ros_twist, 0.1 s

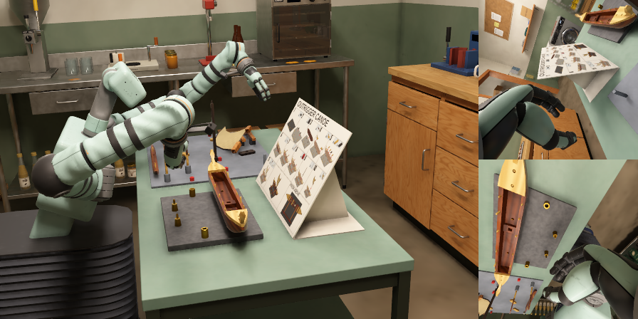R 403 -385 232, 31 93 -20, -43 -5 -90, 20, tips 13 23 105, 20 55 105, 5 56 105. L 733 143 231, 39 -11 -91, -18 97 -19, 35, tips 13 -16 105, 20 -63 105, 5 -63 105. Base. Camera 321 -1630 626, 17 93 -32, 98 -19 -5

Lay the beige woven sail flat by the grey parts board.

right_twist: {linear: {x: 0.000, y: 0.000, z: 0.000}, angular: {x: 0.00, y: 0.00, z: 0.00}}
right_gripper: {position: 0.020}
right_thumb: {thumb_x: 0.000, thumb_y: 0.000, thumb_z: 0.000}
right_index: {index_x: 0.000, index_y: 0.000, index_z: 0.000}
right_middle: {middle_x: 0.000, middle_y: 0.000, middle_z: 0.000}
left_twist: {linear: {x: 0.028, y: 0.201, z: -0.019}, angular: {x: 0.23, y: -0.28, z: -0.62}}
left_gripper: {position: 0.034}
left_thumb: {thumb_x: 0.000, thumb_y: 0.000, thumb_z: 0.000}
left_index: {index_x: 0.000, index_y: 0.000, index_z: 0.000}
left_middle: {middle_x: 0.000, middle_y: 0.000, middle_z: 0.000}
cmd_vel: {linear: {x: 0.000, y: 0.000}, angular: {z: 0.00}}
